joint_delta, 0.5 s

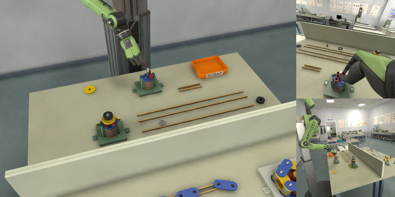R joints -43 15 120 -33 54, 275 -198 955, 22 36 -91, 86 -51 0, 1, tips 15 36 125, 16 60 126, 6 44 68, -10 42 60. Torso joints 937. Base. Camera 1056 -812 1749, -54 44 -72, 64 77 -1

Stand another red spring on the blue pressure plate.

R526477407574474499t501504499i501495499m500500500r500500500 B500500500
